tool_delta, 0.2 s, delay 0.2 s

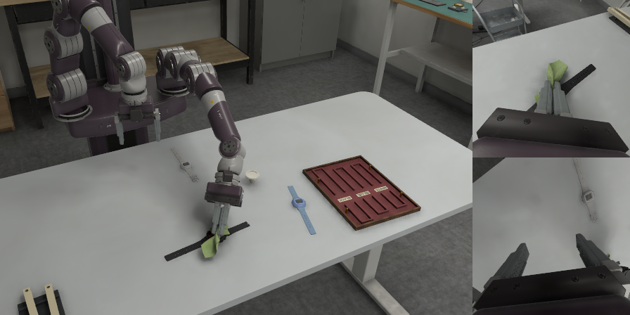R -278 701 1145, 0 100 0, 98 0 18, 94. L -42 835 894, -16 66 -73, -98 0 22, 6. Base. Camera 869, 0 56 83, 100 -1 0

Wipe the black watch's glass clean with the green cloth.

R499500500 L489502491500500500501
